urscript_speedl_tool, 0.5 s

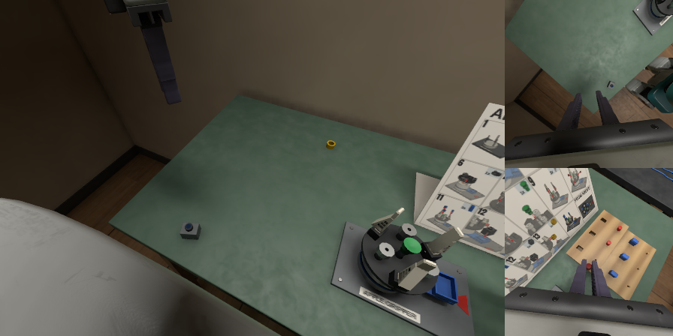R 529 414 60, 48 88 2, 5 -1 -100, 12. L -148 205 364, 0 100 0, 44 0 -90, 36. Base. Camera 512, 0 76 66, 100 0 0

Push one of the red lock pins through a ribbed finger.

speedl(in_tool([-0.078, -0.081, -0.057, 0.01, -0.99, -0.01]), a=5) # right
rq_move(255) # right
speedl(in_tool([0.000, 0.000, 0.000, 0.00, 0.00, 0.00]), a=5) # left
rq_move(184) # left
set_base([0.000, 0.000, 0.000])
